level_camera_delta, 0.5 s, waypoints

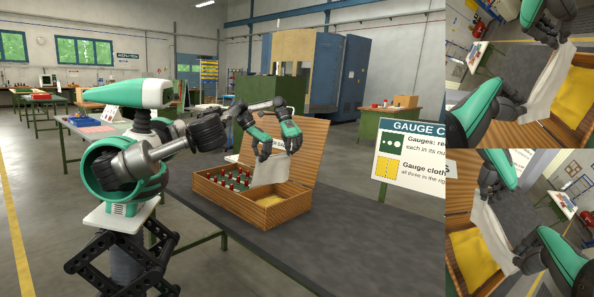R 166 312 1079, 0 100 1, 94 0 -35, 0, tips 15 33 124, 23 48 125, 3 49 127, -13 47 122, -27 48 110. L 300 309 1183, 15 98 13, -24 -9 97, 0, tips 15 -37 126, 23 -51 126, 4 -49 127, -13 -47 122, -28 -49 110. Base. Camera 573, 1 25 97, 100 -3 0

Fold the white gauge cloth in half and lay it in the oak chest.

R500501497500500501499t503526490i496485493m502490495r500501500l500500500 L502501500500500500500t504467485i496518492m501510495r500500500l500500500 B464534495
